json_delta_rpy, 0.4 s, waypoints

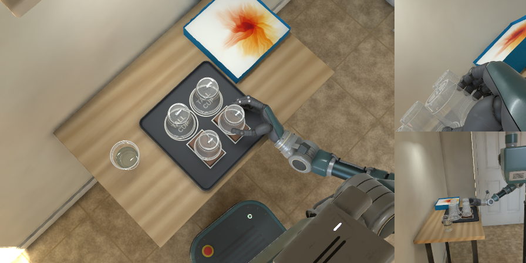R 392 -178 83, 64 77 -1, 76 -63 17, 58, tips 16 9 125, 21 82 125, 4 83 125, -13 81 122, -28 87 109. Base. Camera 225 106 1224, 17 -15 -97, -62 -78 1

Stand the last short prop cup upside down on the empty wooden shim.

{"arm": {"position": {"x": 0.2, "y": 0.5, "z": 0.3}, "rotation": {"roll": -0.2, "pitch": 0.3, "yaw": 0.0}, "grip": 0.63, "thumb": {"thumb_x": 0.1, "thumb_y": -1.8, "thumb_z": 0.0}, "index": {"index_x": 0.0, "index_y": 1.8, "index_z": 0.2}, "middle": {"middle_x": 0.0, "middle_y": 1.0, "middle_z": 0.0}, "ring": {"ring_x": 0.0, "ring_y": 1.0, "ring_z": 0.0}, "little": {"little_x": 0.0, "little_y": 1.0, "little_z": 0.0}}}
